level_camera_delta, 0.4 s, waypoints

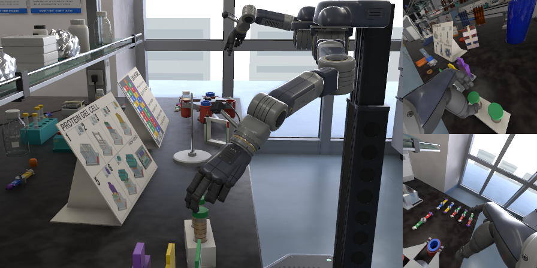R 134 228 2247, -31 95 8, -4 -10 99, 96, tips 15 -12 123, 24 106 124, 6 106 125, -10 40 66, -21 39 60. L -2 402 872, -34 93 13, 53 8 84, 44, tips 15 -17 124, 24 -76 125, 6 -76 125, -10 -40 66, -21 -39 60. Base. Camera 545, 0 28 96, 100 0 0

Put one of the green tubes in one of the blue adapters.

R500500500500500500500t500499500i500500500m500500500r500501500l500500500 L500521501500500500488t500494500i500507500m500507500r500500499l500500500 B500500500
